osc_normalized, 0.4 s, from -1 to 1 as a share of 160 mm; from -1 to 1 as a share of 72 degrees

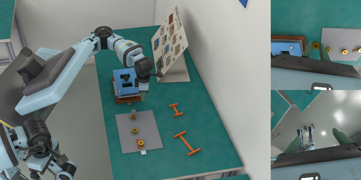R 328 -281 347, 0 0 -100, 0 -100 0, 110. L 466 402 89, 0 0 -100, 28 -96 0, 26. Base. Camera 785 -789 1337, -21 68 -70, 96 29 0

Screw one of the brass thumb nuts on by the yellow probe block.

[0.000, 0.000, 0.000, 0.000, 0.000, 0.000, -1.00, -0.269, 0.341, 0.144, 0.001, 0.001, -0.024, 1.00, 0.000, 0.000, 0.000]
